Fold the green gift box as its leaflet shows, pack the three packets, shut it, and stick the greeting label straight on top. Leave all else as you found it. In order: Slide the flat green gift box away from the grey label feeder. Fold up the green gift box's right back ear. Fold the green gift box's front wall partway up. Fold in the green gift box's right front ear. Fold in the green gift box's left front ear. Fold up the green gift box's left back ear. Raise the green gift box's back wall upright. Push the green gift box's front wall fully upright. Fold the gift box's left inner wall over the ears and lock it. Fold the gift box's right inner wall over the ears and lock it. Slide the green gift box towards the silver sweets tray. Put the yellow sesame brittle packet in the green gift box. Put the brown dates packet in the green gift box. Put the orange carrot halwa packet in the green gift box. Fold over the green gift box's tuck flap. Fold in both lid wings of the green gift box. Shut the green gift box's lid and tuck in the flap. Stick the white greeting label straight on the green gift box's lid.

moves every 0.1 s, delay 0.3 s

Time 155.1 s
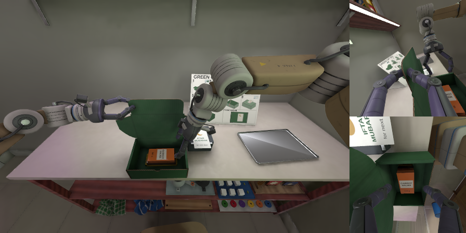C540 R506596321462592506491503400070t500456646i500543647e585523306 L457565339597500523520546414000t500505645i500490646e374567265 E494540

R537472523501510510500e545503475 L501507492526500507500
R530470531501510510500 L501509493526500506500
R523473533501510510500 L501511493525500506500t500490496i500522490
R512485532501509509500 L501512494525500507500
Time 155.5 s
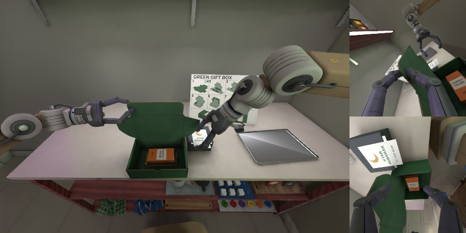C540 R524586327451586514476502403070t500456646i500543647e608524296 L457566336597499523515576437000t500504645i500487647e372567263 E494540

R500500526502507506500 L501513494525500507500t500494497i500525489
R490513517501503503500 L501514496525500507500
R486518510 L501515496525500507500
R485519505 L501514497525500507500
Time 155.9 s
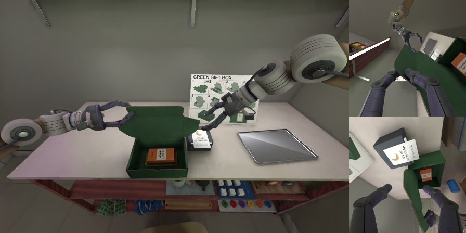C540 R529580339443580521466500406070t500456646i500543647e614526293 L457569334597499523509593465001t500501644i500484648e371567261 E494540

R487516503 L501514497524500506500
R492510501 L501513499525500506500
R498503500 L501513500525500507500t500495498i500525488
L501512501526500507500
